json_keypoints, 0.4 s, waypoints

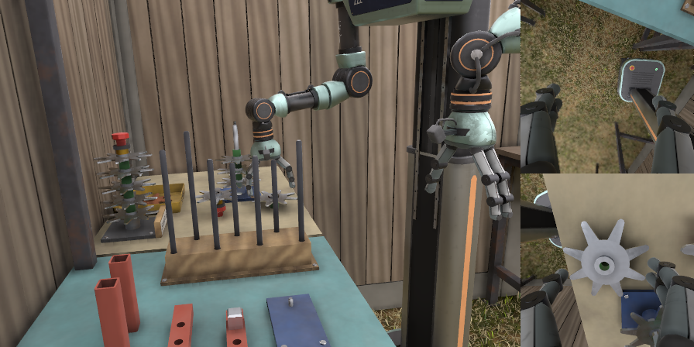R 321 -238 67, -9 2 -100, 96 -27 -9, 113, tips 0 -66 146, 12 65 147, -12 64 146. L 203 363 188, 0 0 -100, 0 -100 0, 126, tips 0 75 145, 12 -74 147, -12 -74 147. Base. Camera 755 866 422, -33 -91 -25, -93 36 -5
{"right": {"points": [331.5, -240.3, 186.2, 257.1, -219.4, 72.8, 384.6, -255.6, 60.6], "thumb": [0.0, -65.7, 145.7], "index": [11.5, 64.6, 146.6], "middle": [-11.5, 64.4, 146.4]}, "left": {"points": [203.0, 363.6, 307.6, 203.0, 290.0, 187.9, 202.8, 436.1, 187.3], "thumb": [0.0, 75.1, 145.4], "index": [11.5, -74.1, 146.5], "middle": [-11.5, -74.1, 146.5]}, "base": [0.0, 0.0, 0.000]}

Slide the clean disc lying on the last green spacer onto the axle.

{"right": {"points": [331.3, -239.4, 143.3, 257.1, -218.6, 29.9, 384.0, -254.7, 17.7], "thumb": [0.0, -65.5, 145.8], "index": [11.5, 64.5, 146.7], "middle": [-11.5, 64.7, 146.3]}, "left": {"points": [202.9, 363.5, 307.6, 202.9, 290.0, 187.9, 202.6, 436.1, 187.3]}}
